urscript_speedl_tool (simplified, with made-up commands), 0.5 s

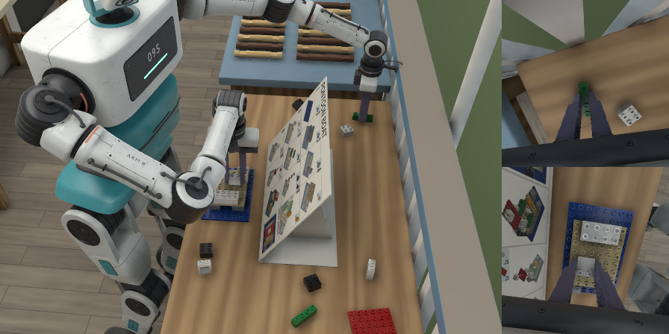R -56 1017 967, 0 100 0, -100 0 9, 30. L 343 1048 1267, 0 100 0, -25 0 -97, 14. Base. Camera 1067, -1 71 70, 100 1 0

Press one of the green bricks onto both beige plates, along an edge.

right: speedl(in_tool([0.000, 0.001, 0.000, 0.00, 0.00, 0.00]), a=5)
right: rq_move(164)
left: speedl(in_tool([0.000, 0.000, 0.000, 0.00, 0.00, 0.00]), a=5)
left: rq_move(254)
set_base([0.000, 0.000, 0.000])
